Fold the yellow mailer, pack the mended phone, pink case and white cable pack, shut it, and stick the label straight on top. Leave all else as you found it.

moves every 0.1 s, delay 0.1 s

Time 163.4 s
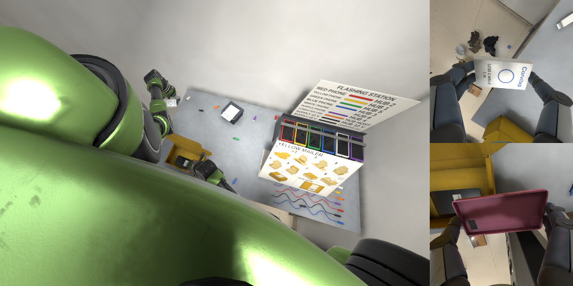C569 R474723297507599510593497463126t500422643i512577645m488577644e549655222 L421720408477597503596522516083t500552645i512451647m488452646e442640323 E530569

R438503528501500501500
R448517525
R461532522
R478543514
R491543508m500487505
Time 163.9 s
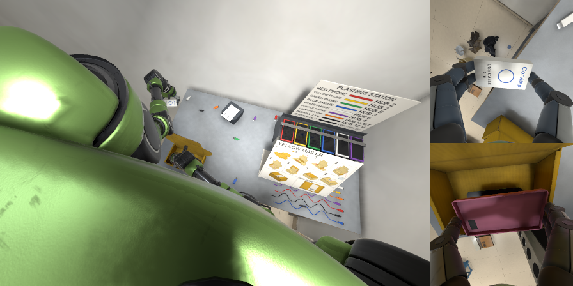C569 R450732309507599510593497462126t500422643i512577645m488577644e525648242 L421720408477597503596522516083t500552645i512451647m488452646e442640323 E530569

R500537502
R502528500
R502516499
hold
hold
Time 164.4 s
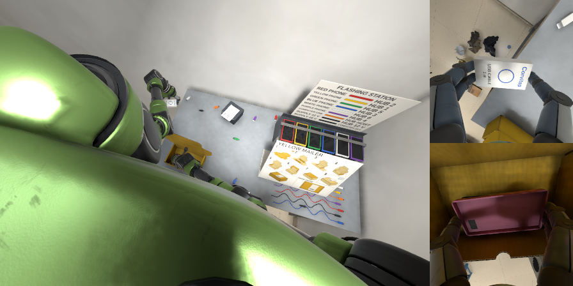C569 R450743310506599511593498462126t500422643i512577645m488577644e519644247 L421720408477597503596522516083t500552645i512451647m488452646e442640323 E530569

hold
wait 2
R501500498
hold
R500501498
hold
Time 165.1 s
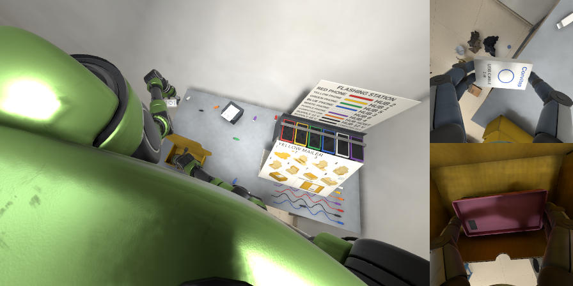C569 R450743310506599511593498462126t500422643i512577645m488577644e519645247 L421720408477597503596522516083t500552645i512451647m488452646e442640323 E530569

R500500499
hold
Lm500514499
Rt500510504i500492503m500490504
Rt500503501i500497501m500497501
Rt500499500i500501500m500501500
Rt500498500i500502499m500502499
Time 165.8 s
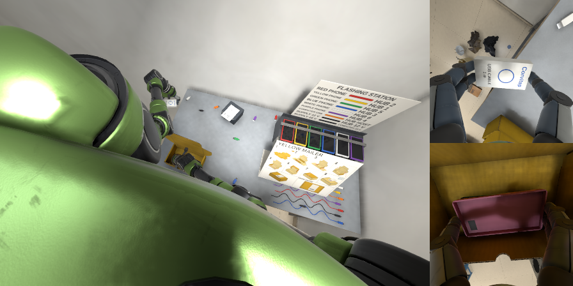C569 R450744310506599511593498462126t500421642i512577645m488578644e519644248 L421720408477597503596522516083t500552645i512451647m488452646e442640323 E530569

Rt500497500i500504498m500503498
Rt500496499i500504497m500504497
R500497498t500496497i500504497m500504497
R500490498t500499498i500501499m500502499
R501480498t500501500m500499501
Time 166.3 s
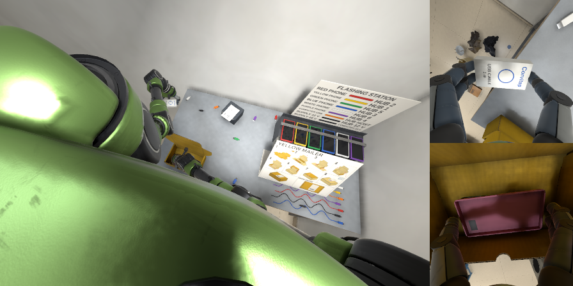C569 R450743310506599511593498462126t500416641i512582642m488582641e519644248 L421720408477597503596522516083t500552645i512451647m488452646e442640323 E530569

R502461495
R506445490t500504502i500498501m500497502 L499498495
R523446481t500512505i500490505m500490505 L493498477500504499500
R542459472t500513504m500488504 L486499455500507497500
R558474466t500509503i500491504m500489503 L480499439501510496500
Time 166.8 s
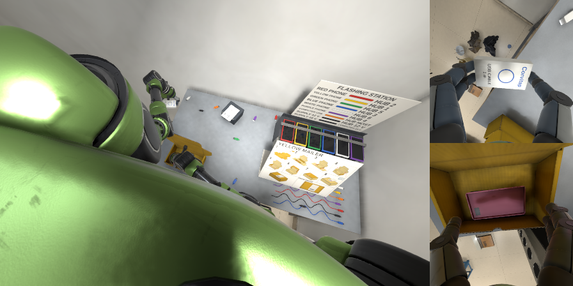C569 R454726306506599511593499462126t500423644i512577644m488577645e529650239 L420720404478598503597521514083t500552645i512451647m488452646e442641321 E530569

R565482464t500511501i500490501m500489501 L478499433501510496500
R569488469t500513500i500487500m500487500 L477499433501510497500
R572491476t500512500i500488500m500488500 L477500434501510498500
R574494485t500512500i500488500m500488500 L476500435502509499500
R575495492t500512500i500488500m500488500 L476500435503509500500
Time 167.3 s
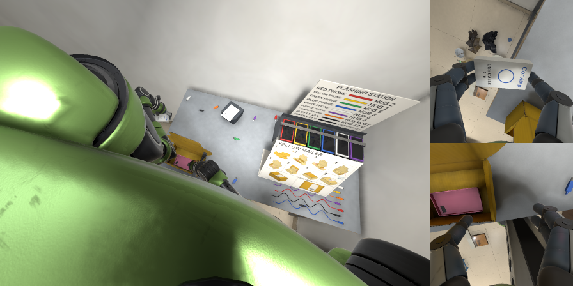C569 R481719295506599511593499462101t500441645i512560647m488558646e551655220 L410720377484598508599516500083t500552645i512451647m488452646e443651300 E530569

R575496497t500512500i500488500m500488500 L476499435505508503500
R575495500t500512500i500488500m500488500 L477499434506507505500
R573493506504500498500t500512500i500488500m500488500 L478500432507506507500
R570491513508500497500t500512500i500488500m500488500 L481501431506506508500
R564489523514500494500t500512500i500488500m500488500 L491502431506508509500
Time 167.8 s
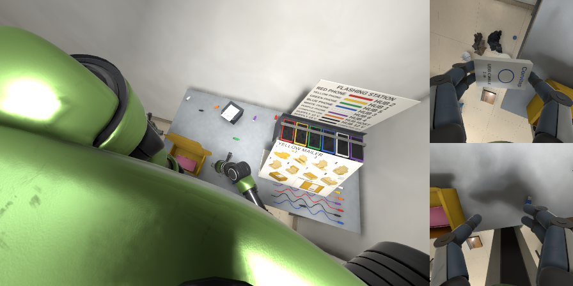C569 R513717295506599513593499462065t500459646i512542647m488541647e560654203 L400720350481596519597521490083t500552645i512451647m488452646e452655281 E530569

R560487532518501492500t500512500i500488500m500488500 L505503433504509508500
R558485538521501491500t500505500i500489500m500495500 L526505442503510506500
R557485540522501491500t500505500i500495500m500495500 L543506452501510504500
R557485540523501491500t500501500i500499500m500499500 L556506463500509501500
R554486539522501491500t500505499i500498499m500496499 L561505469499507498500
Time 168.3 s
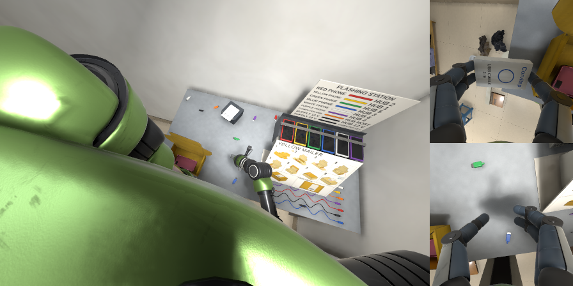C569 R539711310516591538592500461041t500471646i512528647m488529647e555652196 L407721325476593528593530479083t500552645i512451647m488452646e471654264 E530569

R539490527515501493500t500502500i500498500m500497500 L563504473497505495500
R520494515t500506498i500496499m500496499 L563503475496504492500
Rt500499500i500498500m500499500 L563502476494504490500
Rt500499500 L561504478493504489500
L554516483492505489500
